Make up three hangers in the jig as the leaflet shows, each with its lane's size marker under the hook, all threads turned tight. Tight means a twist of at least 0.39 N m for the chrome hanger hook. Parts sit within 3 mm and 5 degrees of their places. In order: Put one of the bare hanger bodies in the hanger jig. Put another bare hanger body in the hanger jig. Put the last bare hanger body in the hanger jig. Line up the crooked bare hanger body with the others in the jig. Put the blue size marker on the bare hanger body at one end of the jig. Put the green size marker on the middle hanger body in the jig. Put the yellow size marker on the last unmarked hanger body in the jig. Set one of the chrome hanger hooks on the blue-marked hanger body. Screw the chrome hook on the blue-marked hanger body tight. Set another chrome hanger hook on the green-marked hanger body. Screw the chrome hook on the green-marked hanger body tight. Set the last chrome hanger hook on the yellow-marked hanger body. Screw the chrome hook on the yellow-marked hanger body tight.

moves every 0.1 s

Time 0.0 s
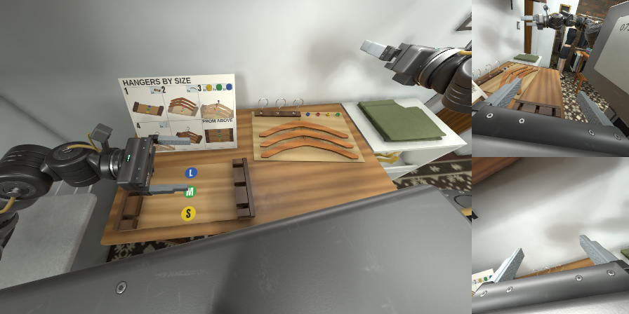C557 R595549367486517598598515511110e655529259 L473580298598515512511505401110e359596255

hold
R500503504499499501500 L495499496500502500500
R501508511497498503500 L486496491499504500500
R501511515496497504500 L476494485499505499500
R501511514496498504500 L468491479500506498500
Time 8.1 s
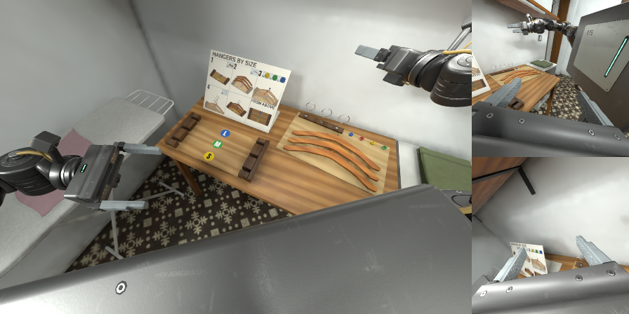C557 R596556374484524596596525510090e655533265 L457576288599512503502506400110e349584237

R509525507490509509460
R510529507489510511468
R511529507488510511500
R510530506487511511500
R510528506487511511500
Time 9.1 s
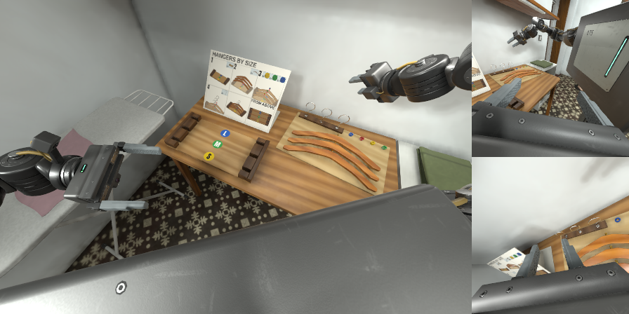C557 R606586381500561579574553459044e652552287 L457576288599512503502506400110e348584236

R506524504487510510500
R505523503487510511500e490513520
R504521502487511510500e493505518
R504519502487511510500e491502518
R503517501487510510500e492500516
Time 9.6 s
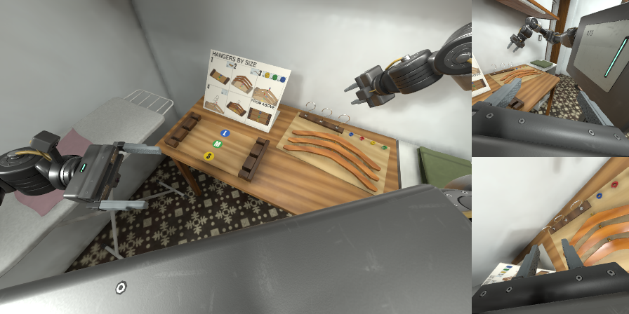C557 R608597383500578562553553434044e647558297 L457576288599512503502506400110e349584236

R503519501487510510500e493499514
R504520501488510510500e493499513
R503521501488510511500e494499511
R504524501488511511500e495498509
R505525501488511511500e495498509
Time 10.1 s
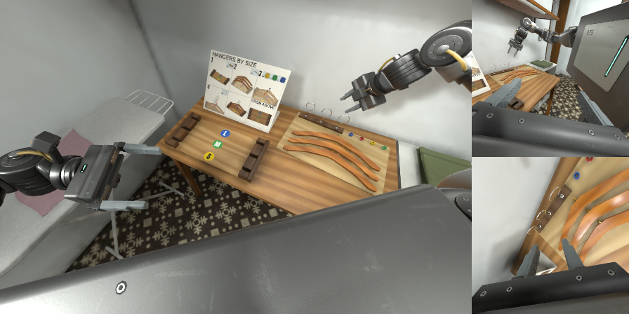C557 R610609383493590543529543414044e644558303 L457576288599512503502506400110e349585236

R505525502488511511500e495498508
R505526502488511511500e494497510
R506526502489511511500e494498510
R506527501489511511500e493500511
R506528501489511512500e492500512
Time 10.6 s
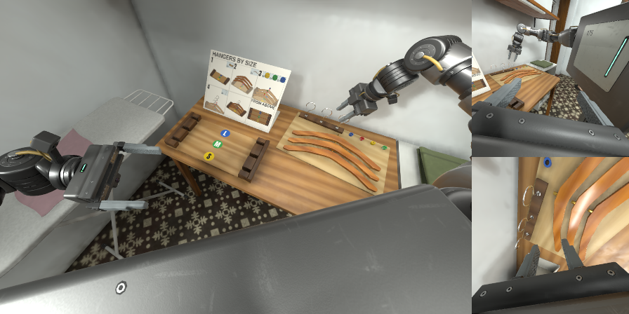C557 R613623384481595525503526403044e640556309 L457576288599512503502506400110e349584236

R506527503490511512500e490502514
R506528503490511511500
R506528502490511510500
R506526502490510510500
R505521502493507508500e482507519
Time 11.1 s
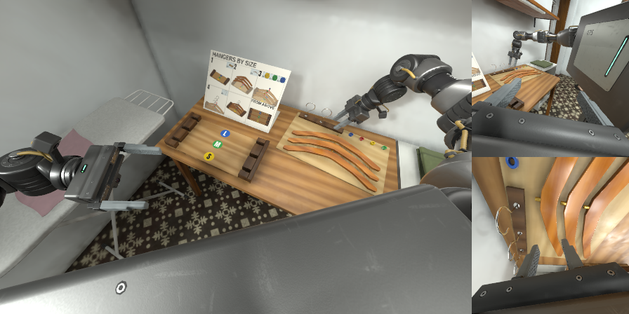C557 R616638385465593512480505402044e632561318 L457576288599512503502506400110e349585236

R503513502496505504500e489502513
R502505500498503502500
hold
hold
hold
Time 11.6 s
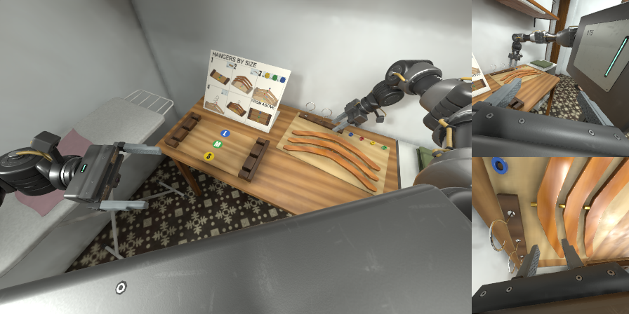C557 R617641386461592510475500403044e629561322 L457576288599512503502506400110e349584237

R498508500
R496516500500501500500
R494522500
R493524500
R493524500
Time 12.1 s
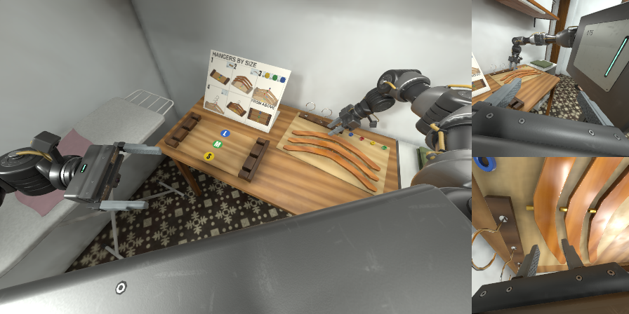C557 R615650386461592510474500403044e628566322 L457576288599512503502506400110e349584236

R494523501
R495519501
R496514501
R498508500
R500502500
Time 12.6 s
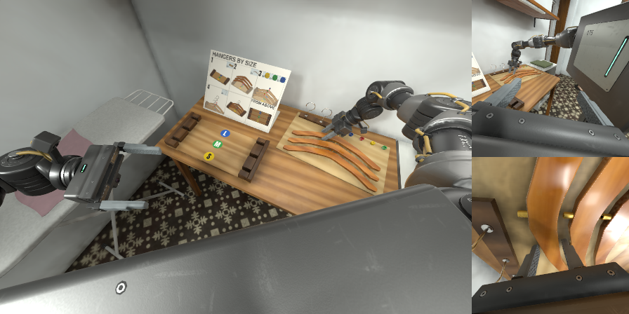C557 R612659386461592510475500403044e625571323 L457576288599512503502506400110e349584236

hold
R500499500500501500460
R500500500500501500460
R500500500500500499460
R500500500500500500462
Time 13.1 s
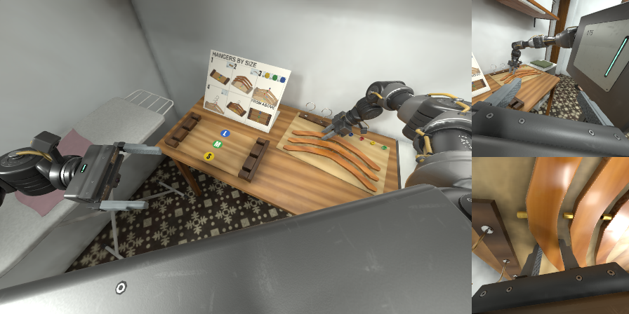C557 R612659386462592510474500404034e625571323 L457576288599512503502506400110e349585236

R500500500500500500500
hold
hold
hold
R500489500
R499478500
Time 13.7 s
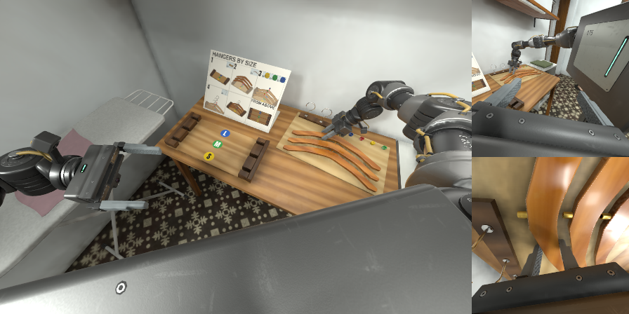C557 R612657386462592510474500403034e625570323 L457576288599512503502506400110e349584236

R494470499502499499500
R487469499504498498500
R477473499506497497500
R467481499508496495500
R457485500512496494500
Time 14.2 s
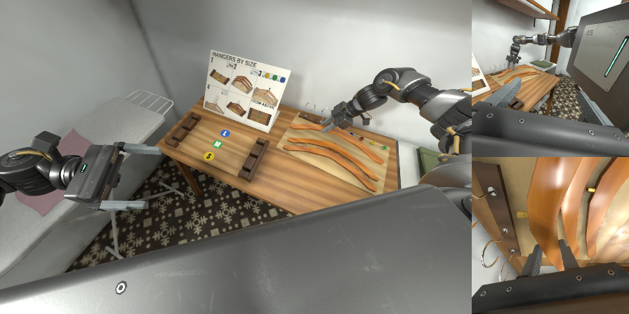C557 R603644386466593517478510403034e634565315 L457576288599512503502506400110e348585237

R450484500514495493500
R446484500515495493500e502498498
R445484501515496493500e496500505
R445485503515496494500e490502512
R445486504515496494500
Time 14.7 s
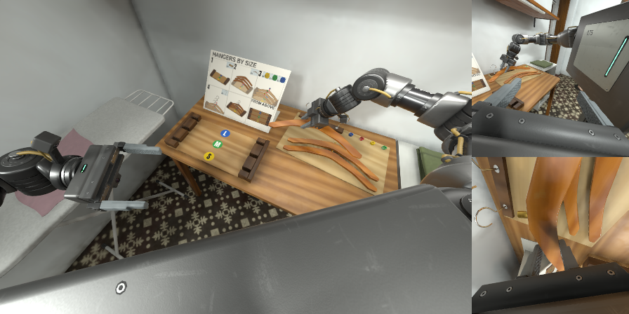C557 R575635387476588540488539409034e634565315 L457576288599512503502506400110e349585237

R446487506515497494500
R445487507515498494500
R444487508515499494500
R444488510516500494500
R445490511516501495500
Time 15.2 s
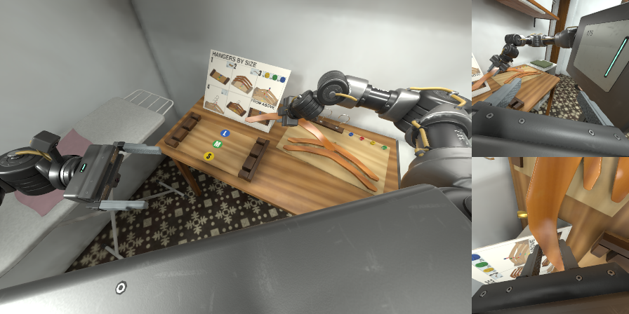C557 R546628390483576563496564423034e618570329 L457575288599512503502506400110e349584237

R446492511515501495500
R446493511515501494500e443511527
R445495510516502493500e436511525
R444497507516502492500
R445499505516501491500
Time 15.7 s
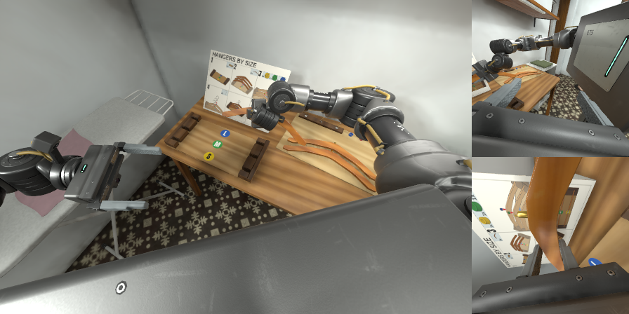C557 R516626395492556582503583444034e586577342 L457576288599512503502506400110e349585236

R445501504516501490500
R446503503515501488500
R445505501515501488500
R446505500515501487500
R449505499514501487500
